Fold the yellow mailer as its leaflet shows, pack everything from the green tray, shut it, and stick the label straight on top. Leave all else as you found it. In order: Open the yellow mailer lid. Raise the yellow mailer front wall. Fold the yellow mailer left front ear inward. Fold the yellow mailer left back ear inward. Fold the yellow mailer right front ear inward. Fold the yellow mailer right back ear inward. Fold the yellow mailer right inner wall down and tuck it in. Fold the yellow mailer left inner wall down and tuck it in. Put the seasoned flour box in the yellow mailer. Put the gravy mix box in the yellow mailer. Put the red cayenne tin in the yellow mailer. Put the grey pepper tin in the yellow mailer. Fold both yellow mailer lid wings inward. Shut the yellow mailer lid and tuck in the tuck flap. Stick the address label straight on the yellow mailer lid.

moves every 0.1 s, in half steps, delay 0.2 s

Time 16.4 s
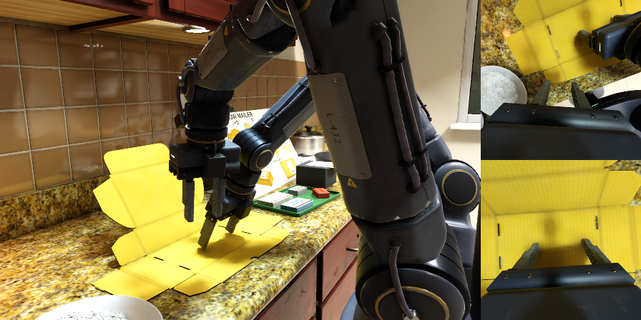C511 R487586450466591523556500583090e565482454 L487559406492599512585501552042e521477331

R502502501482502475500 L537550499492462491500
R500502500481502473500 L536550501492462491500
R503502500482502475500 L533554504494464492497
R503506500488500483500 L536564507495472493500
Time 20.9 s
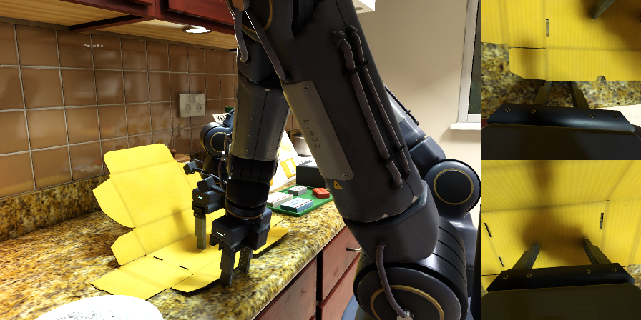C511 R487588450495600503558500582090e557492464 L499587408483596524564493576039e514479337

L494486508524502515500
L494482508517502504500
L492478509508502496500
L488474511501502490500
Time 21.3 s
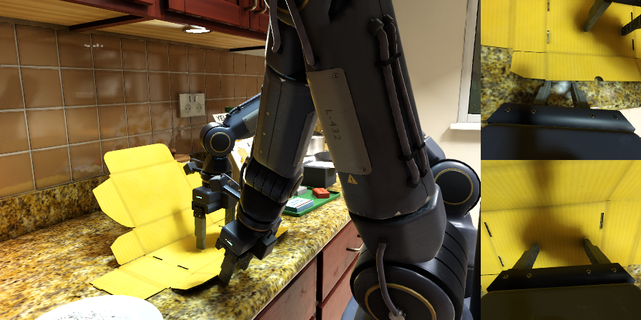C511 R487588450495600503558500581090e557492464 L498586409470587539565488575040e521477334

L488474511497504487500
L491480511498504490500
hold
hold
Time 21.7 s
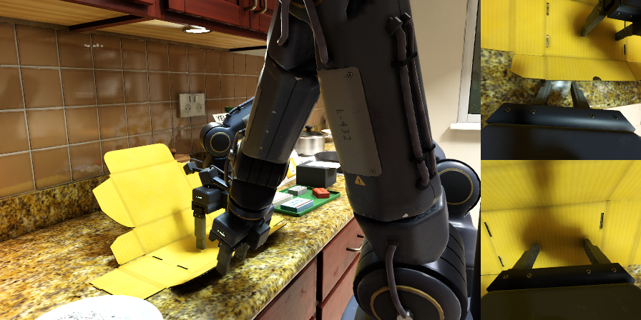C511 R487588450495600503558500581090e557492464 L497581410478589539564483575039e524477331

hold
L492496506502504501500
R506524499 L487492510501506498500
R506522499 L469476521508506494500
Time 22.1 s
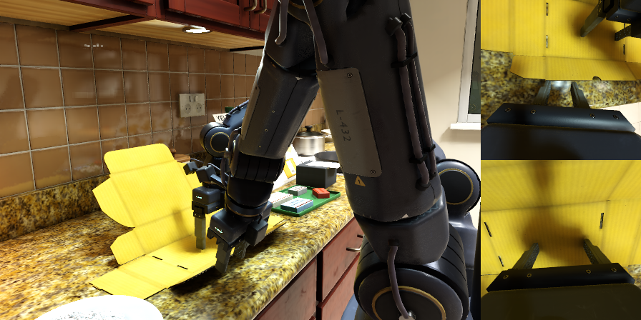C511 R487588450495600503558500581090e557492464 L497581410479590538564483575039e523477331

L453464534515504489500
R507520498 L438468547516502484500
R507518498 L432482550515502482500
L439504545513502485500e420538509
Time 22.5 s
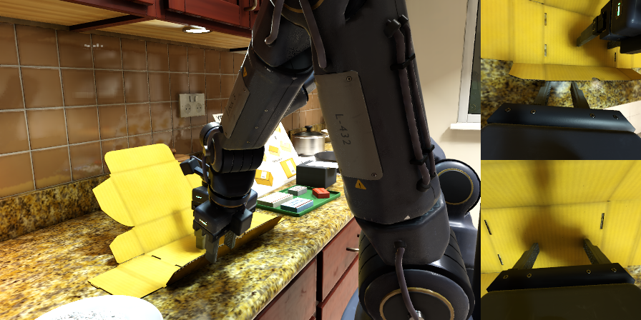C511 R487588451495600503558500581090e557492464 L491576414486589543565475572039e522478330

R507516498 L449520536510502491500
L471518523
L492510504503500500475
L510500469498496506500
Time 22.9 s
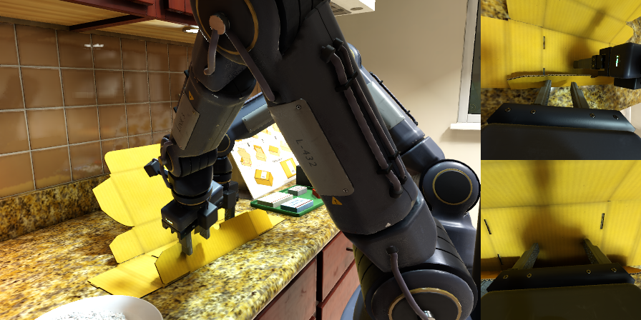C511 R487588451495600503558500581090e557492464 L479577422496586550562463569038e508484331

L520496439494492508461
L517508418488490508500
L507520417488490508500
L489530423487490510500
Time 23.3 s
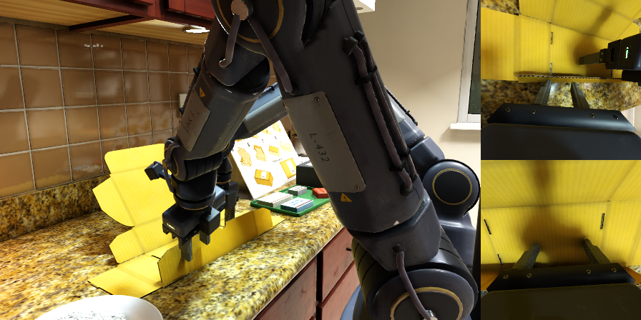C511 R487588451495600503558500581090e557492464 L481577414491587548561467572033e512482329

L473528436490492509500
L459510474496494505500
L453488510501498498500
L457476539504500495500
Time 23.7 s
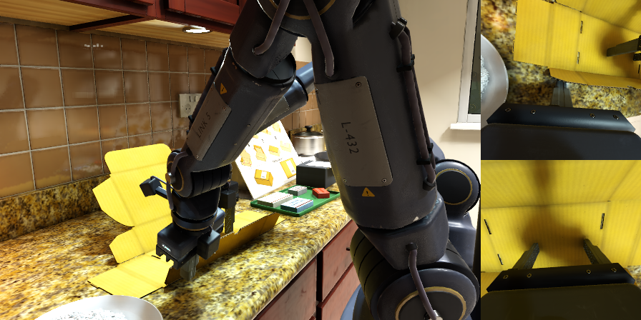C511 R487588451495600503558500581090e557492464 L478583400483590540558476578000e520479326

L469474553507500495500
L487478562508500496500
L502482567508500496500
L519490562507500495500
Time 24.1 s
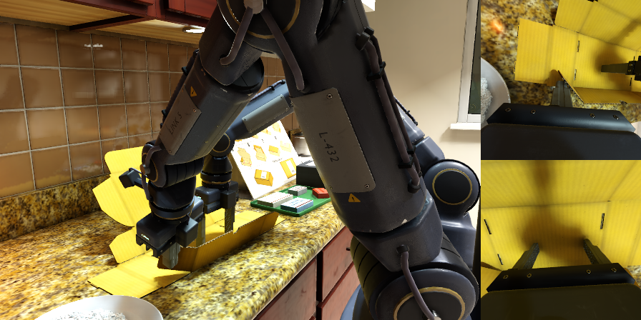C511 R487588451495600503558500581090e557492464 L469579408486589543557472577000e514482328

L529496556507498495500
L540502546507498495500
L547510537508500496500
L553514524508500496500
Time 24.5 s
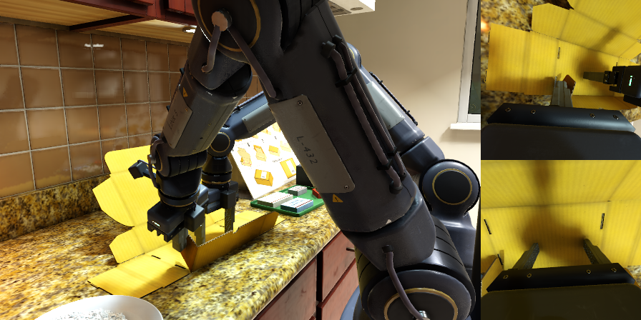C511 R487588451495600503558500581090e557492464 L473577420488587547555466576000e509483333

L554516514507500495500
L535510505
hold
L503500500
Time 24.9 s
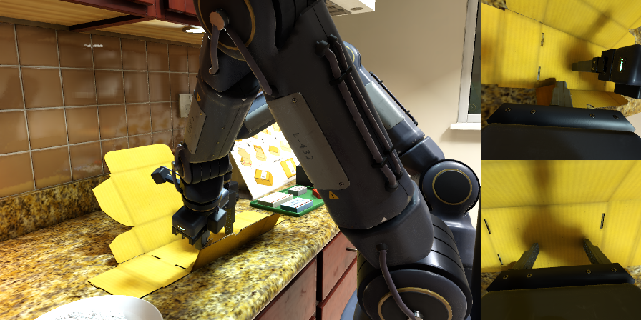C511 R487588451495600503558500581090e557492464 L483580425491586551554461575000e508483335

hold
hold
hold
L503500500
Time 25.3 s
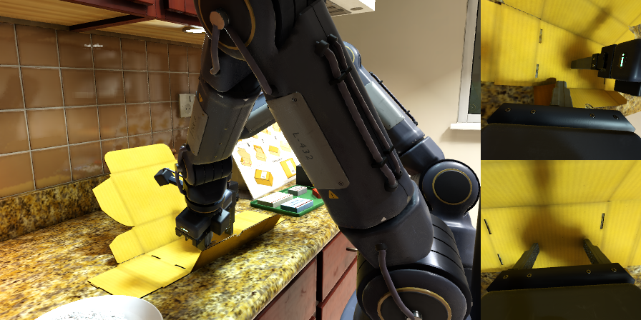C511 R487588451495600503558500581090e557492464 L484580425491585551554461574000e509483336

hold
L506500499
hold
L503500500
hold
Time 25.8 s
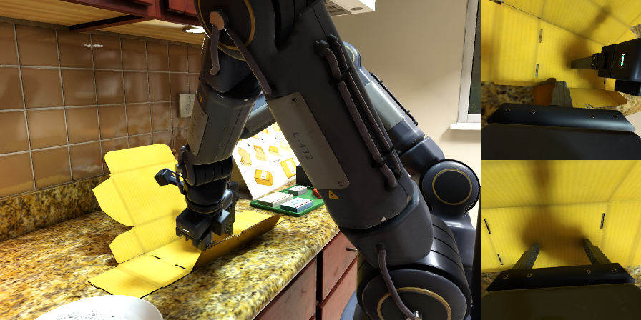C511 R487588451495600503558500581090e557492464 L484581425491585551554461574000e509483336

L478490495497500503500
L439476489491500508500
L407470477487500510500e485510490
L397478464485500511500
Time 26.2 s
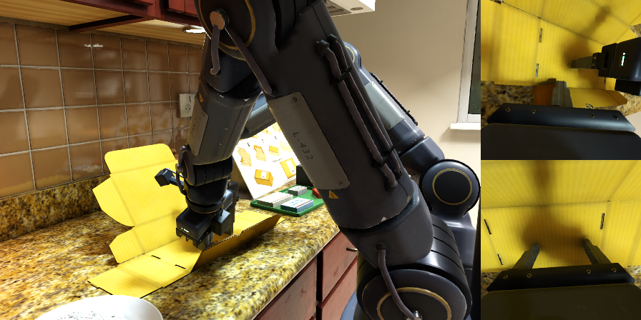C511 R487588451495600503558500581090e557492464 L483580425491586551555462575000e509483336

L398490454485500511500
L401498454484500513500
L398502470485500511500
L397506495488500508500
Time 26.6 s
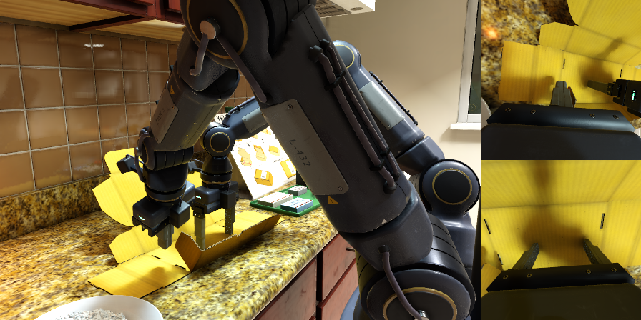C511 R487588451495600503558500581090e557492464 L463576418484589542557473578000e506485334

L397510521492500506500
L398512535
L422520550
L468532567
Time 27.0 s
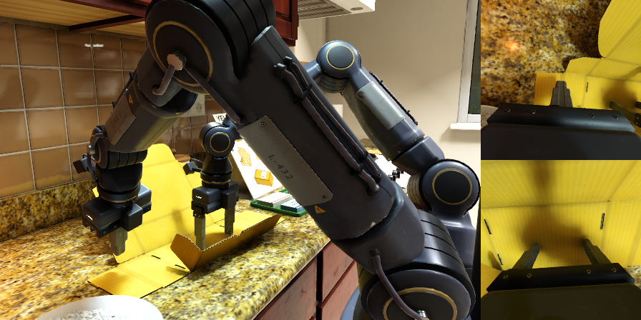C511 R487588451495600503558500581090e557492464 L441577416479592535559483579000e496491338

L513532560e477524540
L538516526503500500500e499500510
L548502493504498498500e516484484
L560502487504500495500
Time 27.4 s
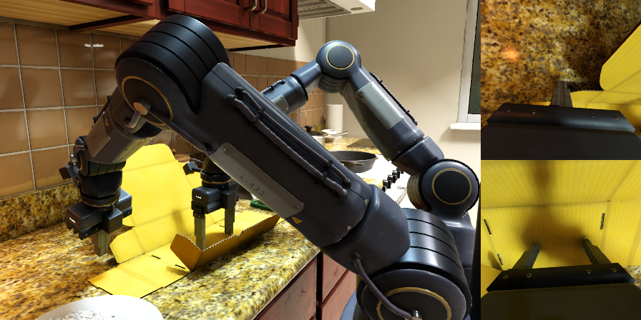C511 R487588450495600503558500581090e557492464 L432583427479592534559484579000e487499348

L567498491506502492500
L573484493512502489500
L577474504517502486500
L576472519517502486500
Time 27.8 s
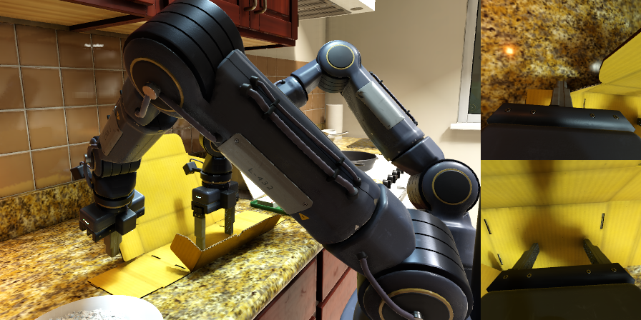C511 R487588450495600503558500581090e557492464 L439581423479591536558481580000e492495343

L567476529515500489500
L560484540512500492500
L550498552508500494500
L538510558507500495500
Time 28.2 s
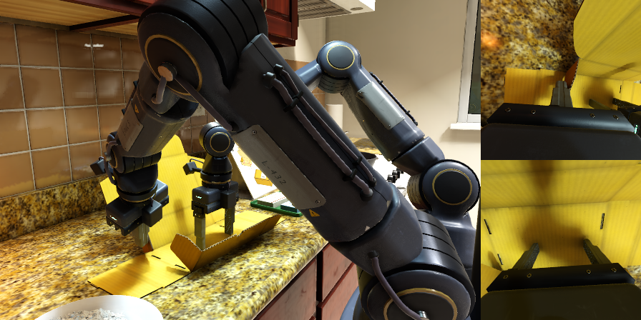C511 R487588450495600503558500581090e557492464 L454577426487588546556468576000e496491338

L520520561507500495500
L505526556505500497500
L500516541503506497500
L500486513500516503500
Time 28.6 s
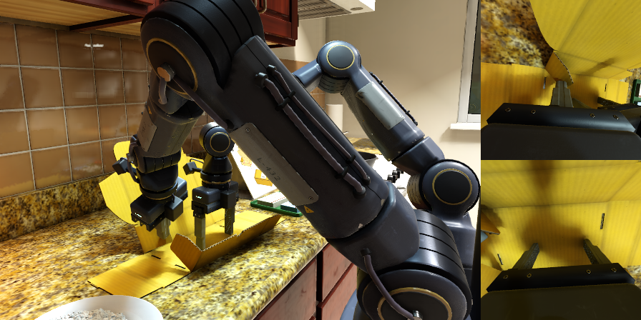C511 R487588450495600503558500581090e557492464 L461578437490585551554461575000e495492344

L501466493496526507500
L503464490494534511500
L504474493494538511500
L504478493495538509500
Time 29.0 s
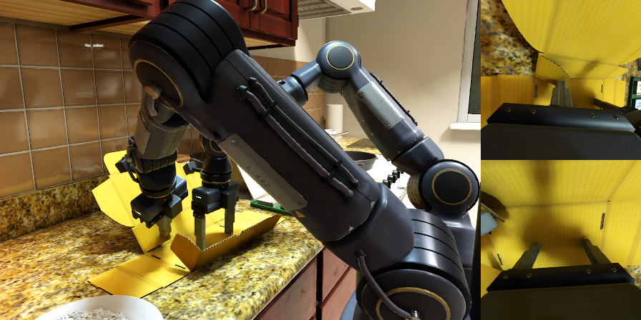C511 R487588450495600503558500581090e557492464 L461577442495585552562462569000e491495345

L502478491495536509510e485516490
L502476491494538511509e485516493
L503478490494538511527
L503480490494536511500
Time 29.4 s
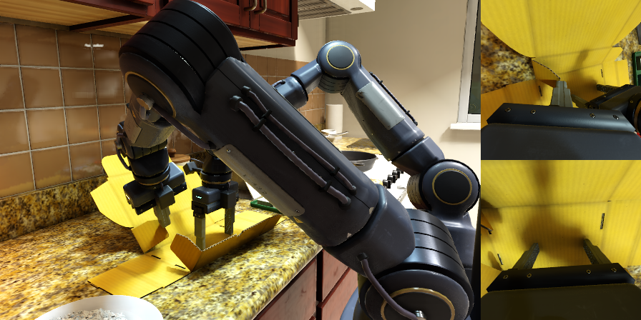C511 R487588450495600503558500581090e557492464 L461572440502587549581470551000e489497343

L503482487494536511540
L504482483494538511540
L504484480494538511540
L504490480494536511535
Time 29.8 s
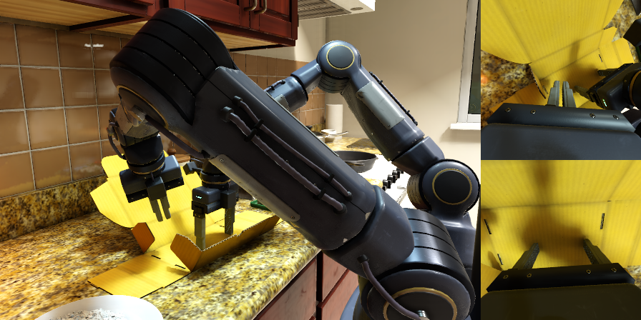C511 R487588450495600503558500581090e557492464 L461568438508590543593478529013e488499342

L504492480494538511539
L504492477492538509500
L504492477492538509528
L504492477494538511500
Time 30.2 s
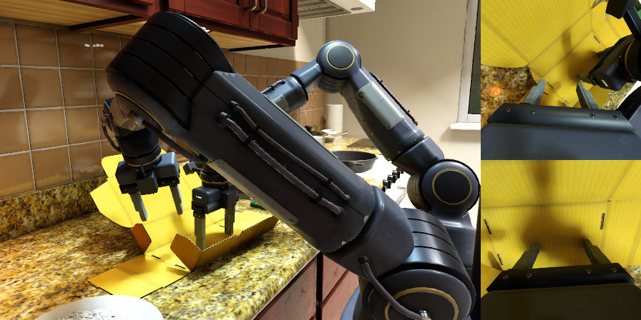C511 R487588450495600503558500581090e557492464 L462566434512592537599486503070e487500341

L505494475494538511512
L505496475494536511500
L504498477494536511500
L502502478493538512500
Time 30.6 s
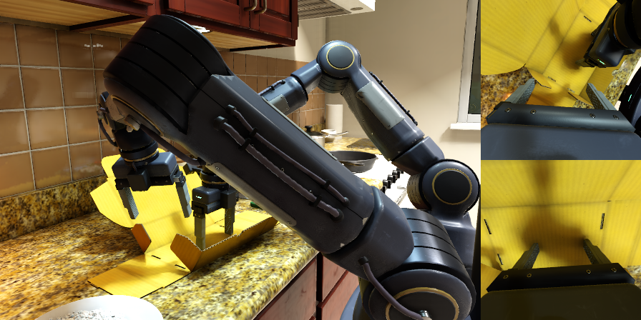C511 R487588450495600503558500581090e557492464 L462564429514595529597493477106e487500341

L502506478494538511500e491510498
L502510478494538511500
L500510484494528508500
L501504493496514505500
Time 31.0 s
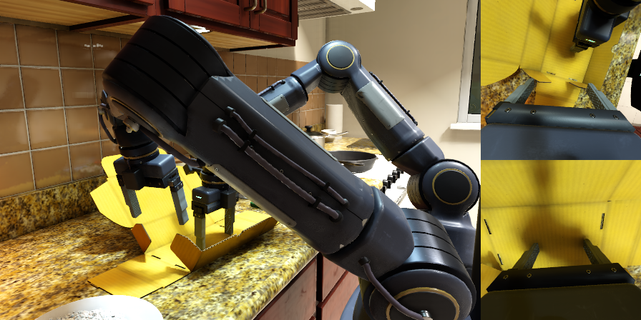C511 R487588450495600503558500581090e557492464 L462565424513597521587498452106e486501340

L501500498499504502500
hold
hold
L504508511500504500504
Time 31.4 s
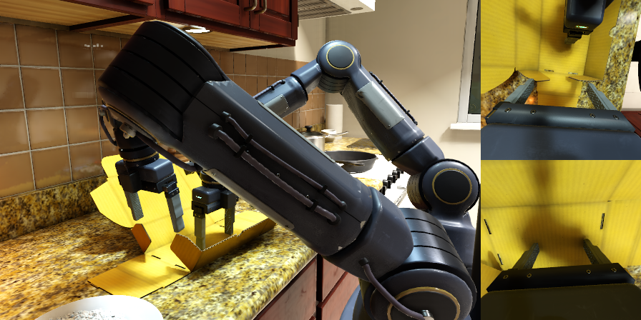C511 R487588450495600503558500581090e557492464 L462566422512598517581500441106e485501340

L503516518500506500500
R507514498 L503518515500506500500
L503514505500502500496
L506510499499500502500
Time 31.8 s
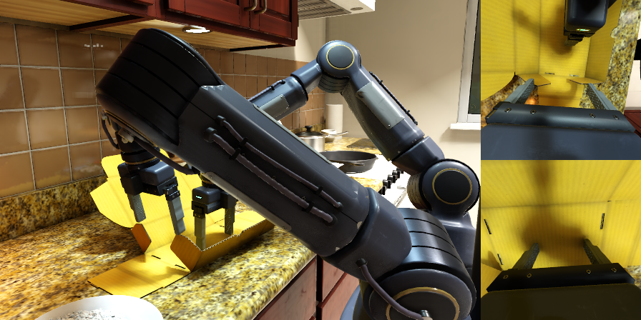C511 R487588450495600503558500581090e557492464 L462568424513598516579500438107e484503342

L508512496499500502480
L511514496496500502500
L510514498496500499470
R507512498 L507514501496500499500
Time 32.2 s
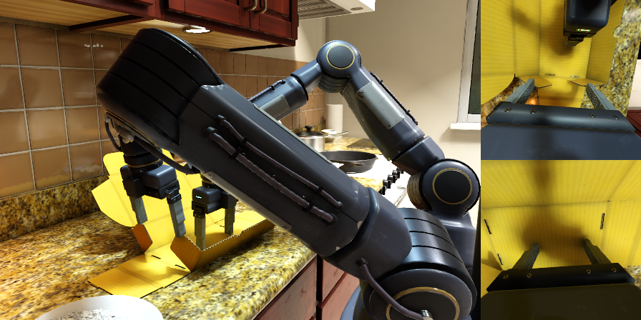C511 R487588450495600503558500581090e557492464 L463570424511598517578501438097e484503342

L506512502497500500484
L507514504496500502500
L509512505496500502486
L509514505
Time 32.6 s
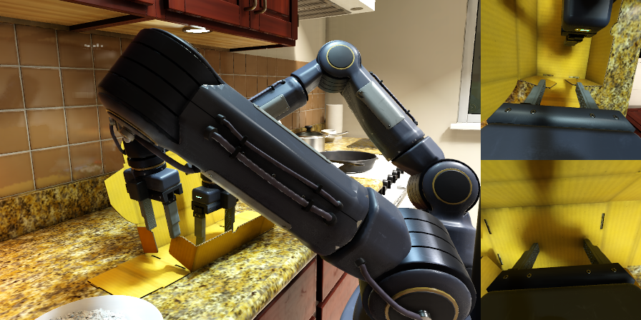C511 R487588450495600503558500581090e557492464 L464571424510598514579501438059e484503343

R507510498 L507514504497500500488
L507516504496500502500
L509514505496500502489
L509518505496500502500
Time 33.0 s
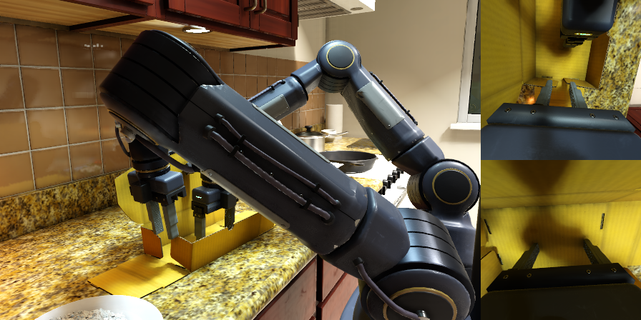C511 R487587450495600503558500581090e557492464 L465573425509599512579500438033e484503345

L508516506
L506514502499500502500
hold
hold
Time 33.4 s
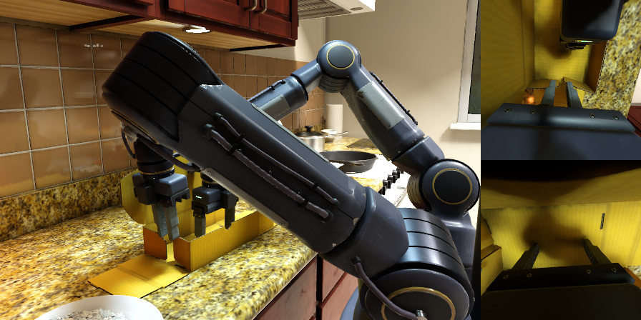C511 R487587450495600503558500581090e557492464 L466575427508599510579500438020e484503347

R524478518497500500474 L501512498
R544452541495502503460 L501514498
R562450567494502508460 L503516497
R572476573493502505460 L503518497
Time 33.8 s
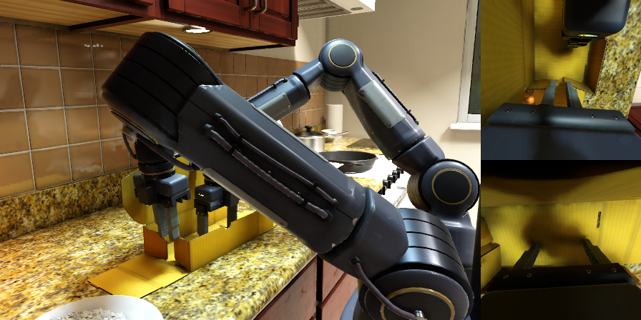C511 R490585453495600502558501581090e559491465 L466575427508599511579501438020e484503347

R580492579493502505460
R582496576493502505460
R589498561493502505460
R599500543493502505464
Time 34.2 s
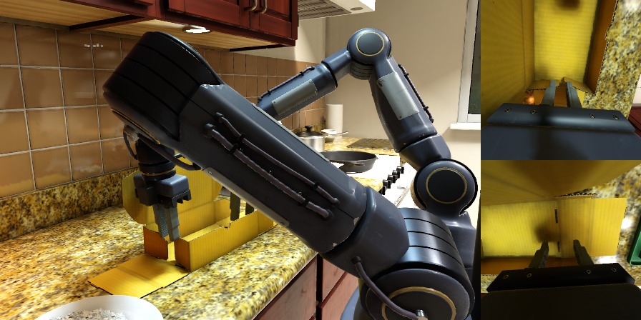C511 R504580468490600498559508580043e577485472 L466575427507599511579501438020e484503347

R600502511496502505500
R588504479496504505500
R538506445493504505500
R483508433493502505500
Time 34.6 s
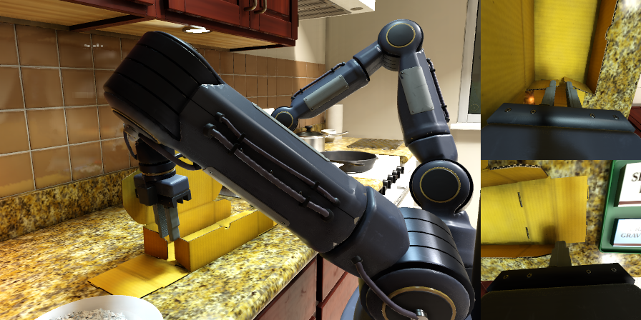C511 R524580474486599494560513579000e595480473 L466575427507599511579501438020e484503347

R450506469
R443502518
R435498534
R428498518
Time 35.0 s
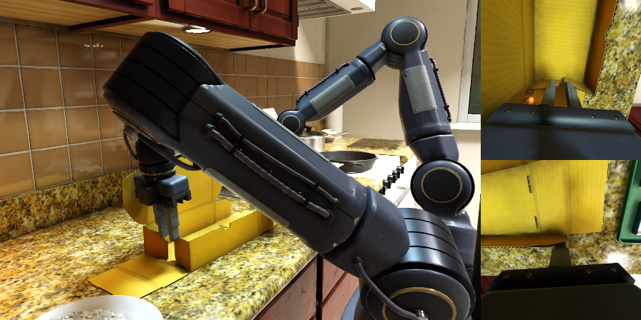C511 R521582466484598491560517578000e596479471 L466575427507599511579501438020e484503347

R425498493e440524515
R431500471
R447500451
R465500439
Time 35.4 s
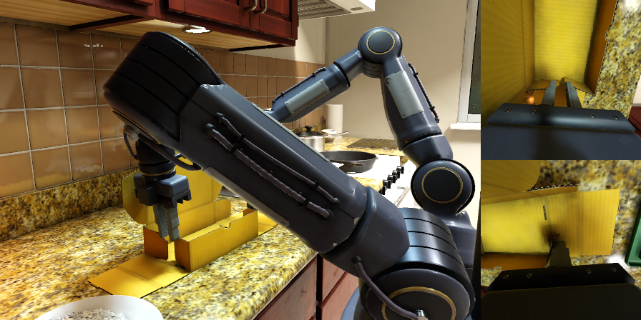C511 R506582469484598490561517578000e584484475 L466575427507599511579501438020e484503347

R485500433
R498500433
R505500457
R503500484
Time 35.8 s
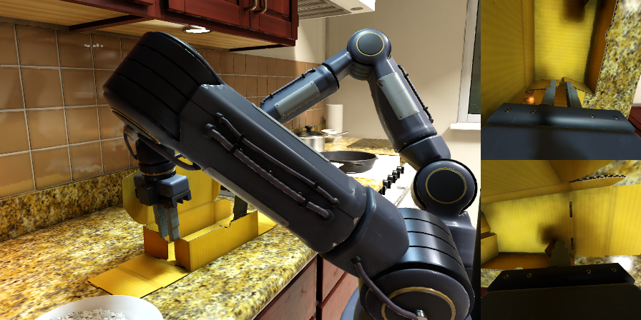C511 R500582456484598491561517578000e577485472 L466575427507599511579501438020e484503347

hold
hold
R482492534
R462486570497500503500
R472484593493502512500
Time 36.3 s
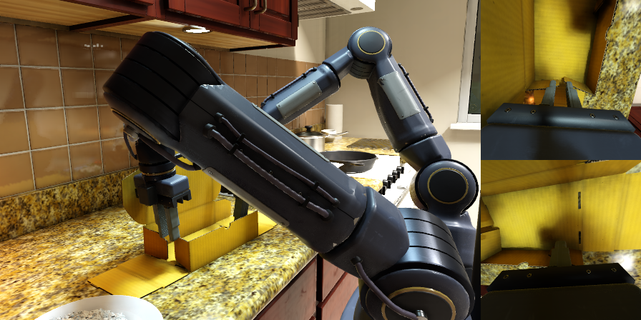C511 R500582453484598491561517578000e576484470 L466575427507599511579501438020e484503347

R499484595491504521500
R525482599490506525500
R536484595488506527500
R532488597488506527500
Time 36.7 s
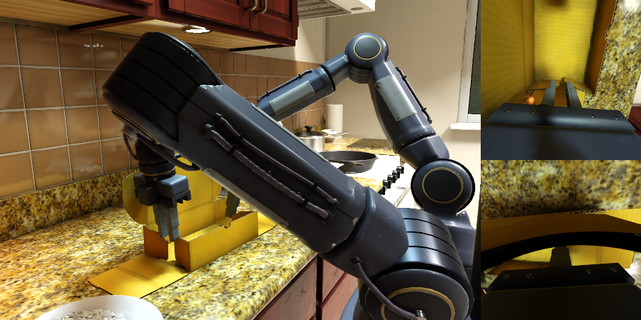C511 R495579469476596487560525576000e579487477 L466575427507599511579501438020e484503347

R516494597488506527500
R481504588488506527500
R450514570488506527500
R435524516488504524500
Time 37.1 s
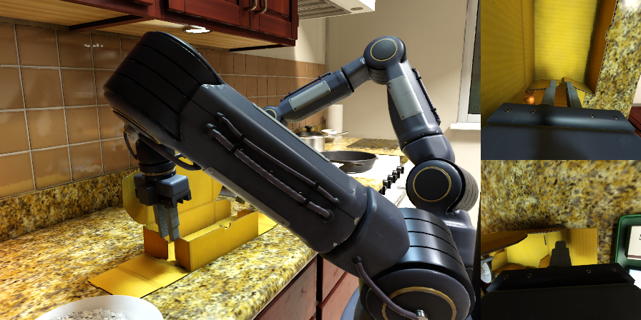C511 R501576489458589480557542571000e593488485 L466575427507599511579501438020e484503347

R443526465491504521500
R485516443498504514500
R532504449505504507500
R551496448508504499500
